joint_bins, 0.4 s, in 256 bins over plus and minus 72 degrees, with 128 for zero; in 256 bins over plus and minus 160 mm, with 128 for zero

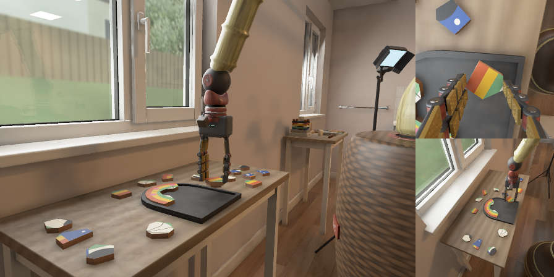R joints 23 24 36 94 0 25 75, 513 -210 72, 0 -1 -100, -99 13 0, 55. Torso joints 314. Camera 296 576 289, 29 -95 -13, -96 -30 2

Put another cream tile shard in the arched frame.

118 128 128 127 127 128 66 96 128
